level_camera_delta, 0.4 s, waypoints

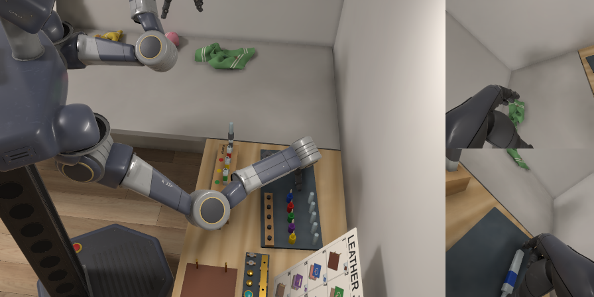R 238 1013 874, 14 99 -2, 10 0 100, 72, tips 15 -12 123, 16 105 124, 6 43 74, -10 40 65, -22 40 58. L -125 660 1224, 0 100 0, -91 0 -40, 96, tips 15 12 123, 21 -106 124, 4 -106 125, -13 -107 122, -28 -104 102. Base. Camera 1041, 0 72 69, 100 0 0

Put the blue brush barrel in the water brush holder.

R499481497501521500487t500510501i499489501m500500501r500500499l501499501 L500500500500500500500 B500500500
